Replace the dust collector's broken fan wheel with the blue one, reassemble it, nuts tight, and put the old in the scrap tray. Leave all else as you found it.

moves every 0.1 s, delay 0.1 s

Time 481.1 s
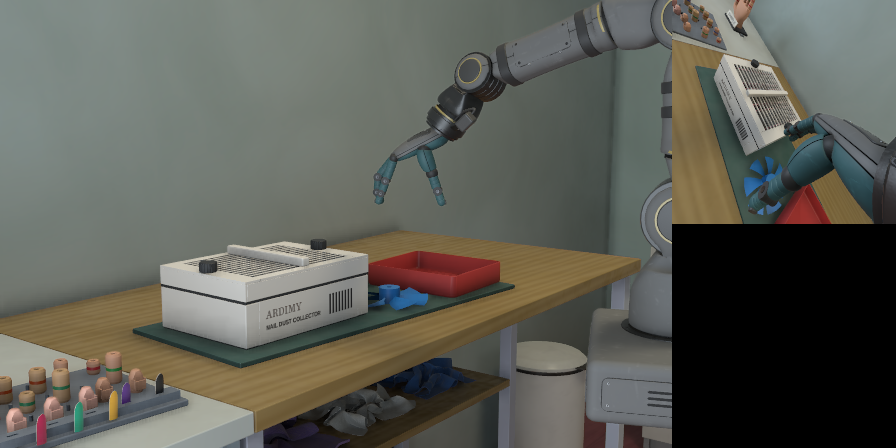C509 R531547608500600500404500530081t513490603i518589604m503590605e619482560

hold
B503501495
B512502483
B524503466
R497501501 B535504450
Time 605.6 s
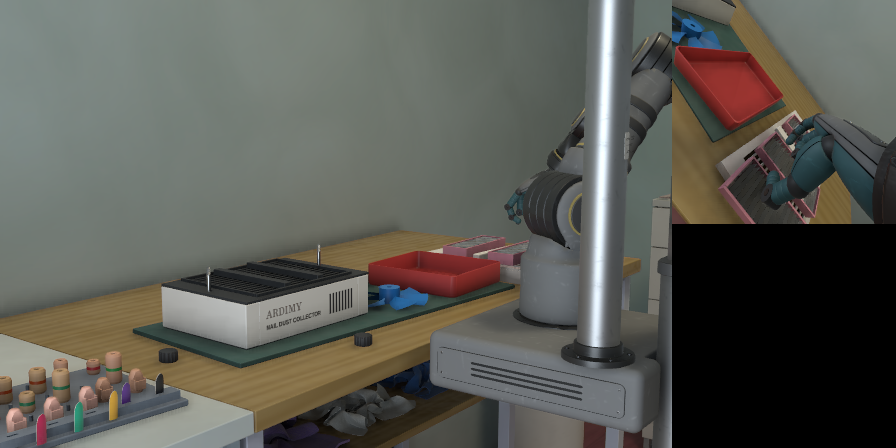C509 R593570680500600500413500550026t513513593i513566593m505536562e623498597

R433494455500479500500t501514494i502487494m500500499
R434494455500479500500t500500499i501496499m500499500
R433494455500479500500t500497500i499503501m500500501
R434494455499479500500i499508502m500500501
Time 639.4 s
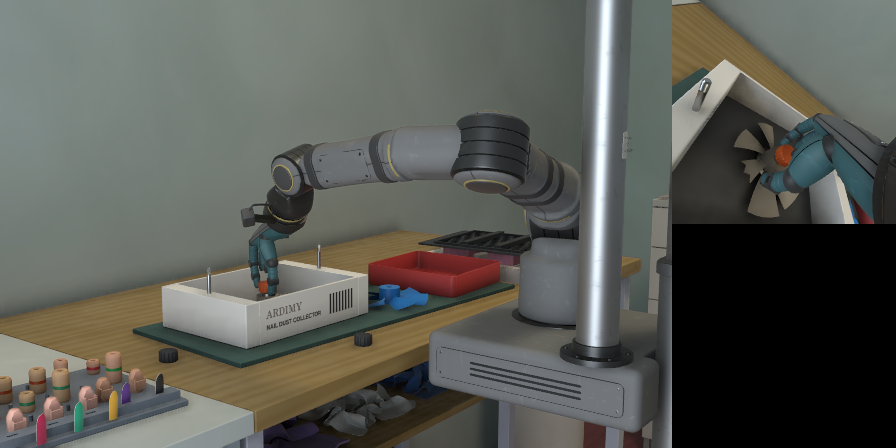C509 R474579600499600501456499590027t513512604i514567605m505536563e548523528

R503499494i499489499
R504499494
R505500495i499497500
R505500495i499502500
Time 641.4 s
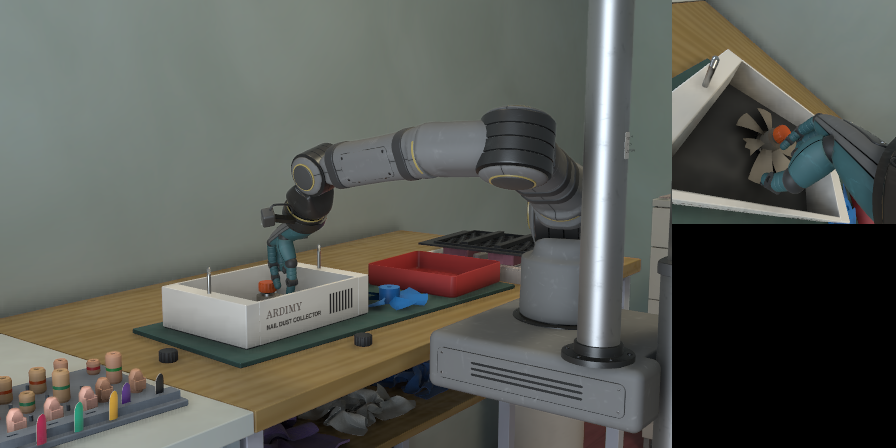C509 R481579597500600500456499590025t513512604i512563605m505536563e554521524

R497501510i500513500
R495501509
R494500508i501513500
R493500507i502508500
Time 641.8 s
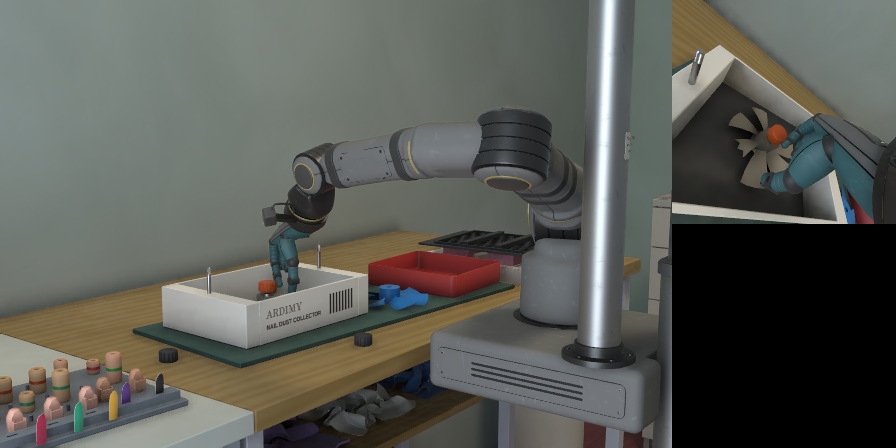C509 R481579599500600501457499590028t513512604i511569605m505536563e553522525

R494500505i503503501
R494500505i503498501
R495500504i502495501
R494499504i501493500
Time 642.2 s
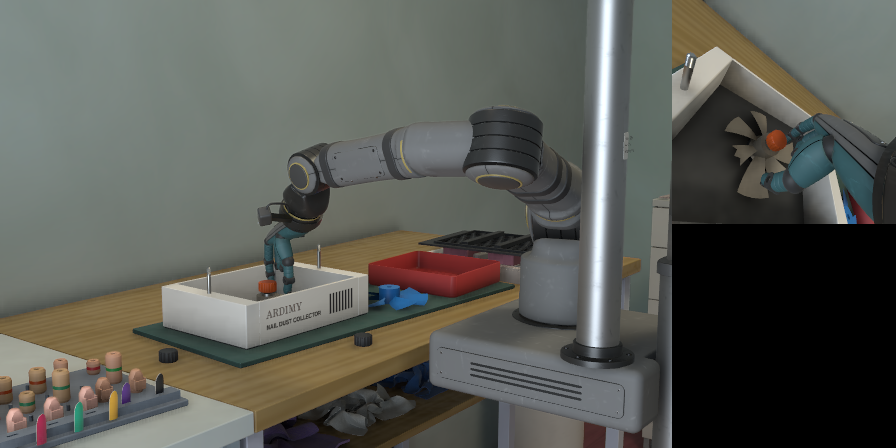C509 R480579601500600500457499590032t513512604i513577605m505536563e551521526

R494499502i501493500
R493499502i501492500
R494500501i501492500
R495500500i501491500
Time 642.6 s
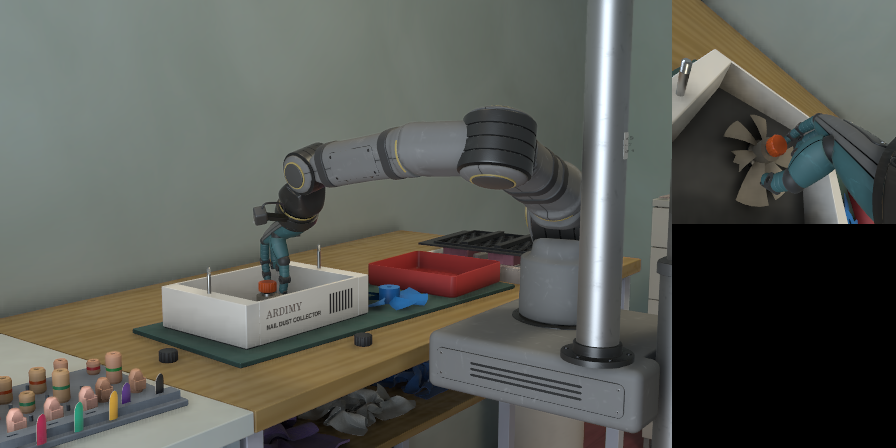C509 R478579602500600500457500590030t513512604i513573605m505536563e550522527

Ri501491500
Ri501491500
Ri501490499
Ri501490499
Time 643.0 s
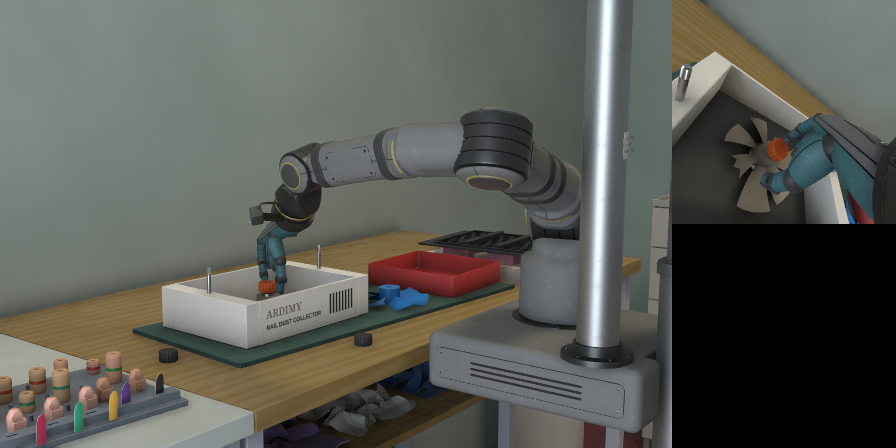C509 R477579602500600500457499590029t513512604i513570606m505536563e549522528

Ri501489499
hold
R499499498i502489499
R497499498i502488499
R496499497
R495500496i502487499
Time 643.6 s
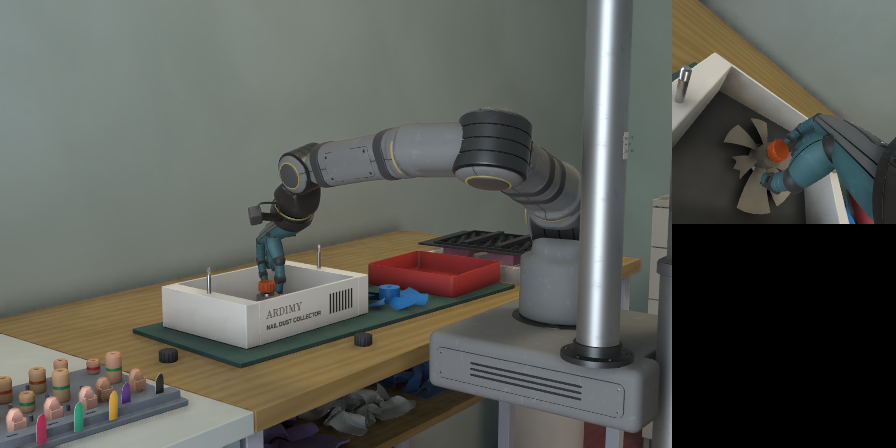C509 R476579602500600500457499590028t513512604i512569605m505536563e548522528

R496500494i502487499
R496500493i502486499
R497500493
R498500493i500486498
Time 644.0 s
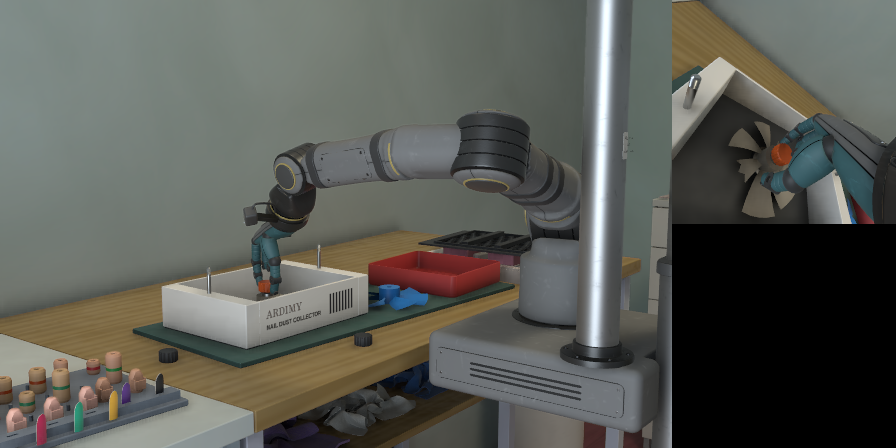C509 R474579601500600501457499590028t513512604i514568606m505536563e548523528

R500500493
R501499493
R502499493
R503499494
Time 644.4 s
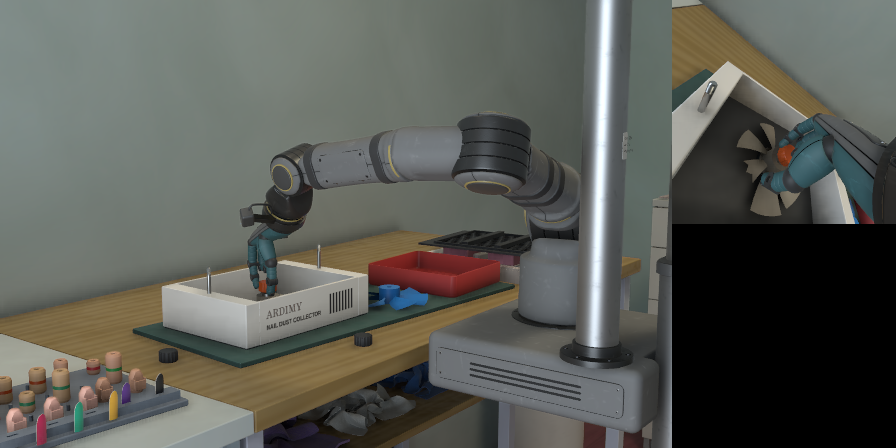C509 R473579599499600500456499590025t513512604i514564605m505536563e548523527

R504499494i499492499
R505499495i498498500
R504500495i498502501
R505500496i498505501
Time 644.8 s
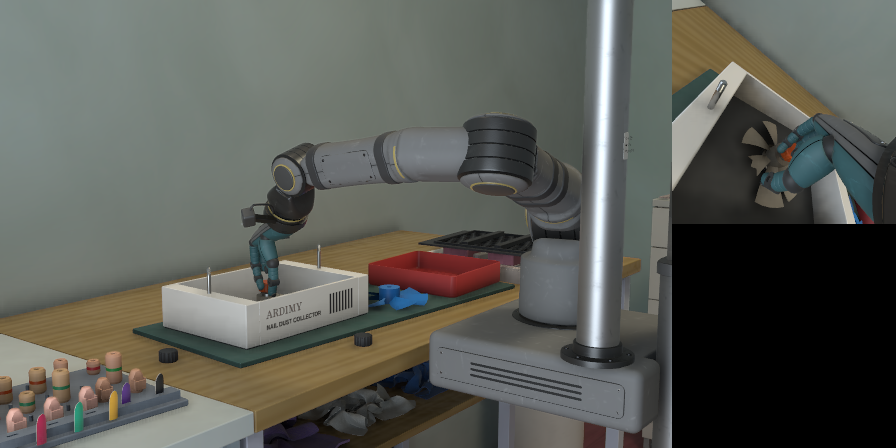C509 R474579597499600500456499590021t513512604i513556604m505536563e550523526

R506500496i498506501
R506500497i499507500
R507500498i499508500
R507500499i499508500
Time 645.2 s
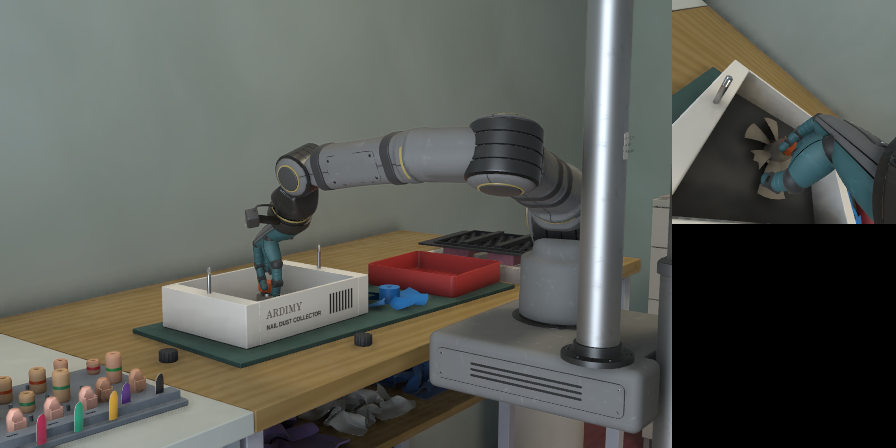C509 R476579595500600500456499590024t513512604i512561605m505536563e551523525

R508500501i499508500
R509500502i499507500
R509500504i499507500
R509500505i499508500
